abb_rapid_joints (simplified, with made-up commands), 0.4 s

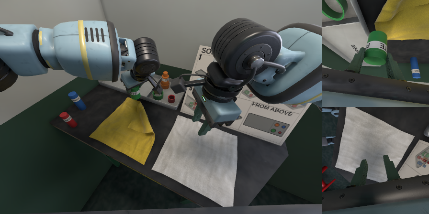R joints 118 35 -68 124 -81 105 -9, 396 -117 146, -1 6 -100, 99 15 0, 36. L joints 138 14 -109 88 76 -89 113, 615 104 107, 42 35 -84, -64 77 1, 45. Torso joints 334. Base. Camera 216 -2 432, 66 -2 -75, -3 -100 0
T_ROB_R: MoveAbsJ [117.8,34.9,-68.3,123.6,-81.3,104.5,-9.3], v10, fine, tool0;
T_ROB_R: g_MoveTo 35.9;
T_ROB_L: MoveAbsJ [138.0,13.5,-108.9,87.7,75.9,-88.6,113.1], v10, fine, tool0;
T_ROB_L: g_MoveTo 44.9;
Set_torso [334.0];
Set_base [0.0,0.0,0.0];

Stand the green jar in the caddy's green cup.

T_ROB_R: MoveAbsJ [117.5,35.0,-68.5,123.7,-81.6,104.3,-9.4], v10, fine, tool0;
T_ROB_L: MoveAbsJ [135.2,4.5,-107.8,76.8,73.7,-80.3,98.8], v300, fine, tool0;
T_ROB_L: g_MoveTo 36.8;
Set_torso [336.5];
